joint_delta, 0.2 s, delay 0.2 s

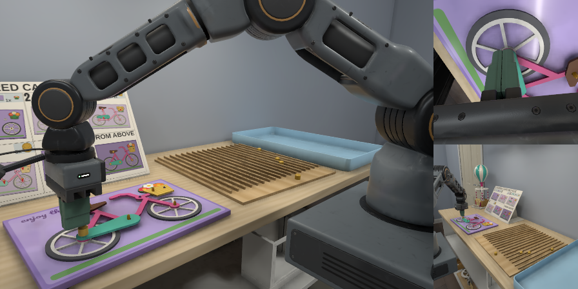R joints -53 51 71 0 57 -40, 403 459 59, 0 1 -100, 100 6 0, 0. Torso joints 465. Base. Camera -81 584 291, 73 -65 -23, -66 -75 2

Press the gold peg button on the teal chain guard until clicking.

R500508500500492500501 B500500500
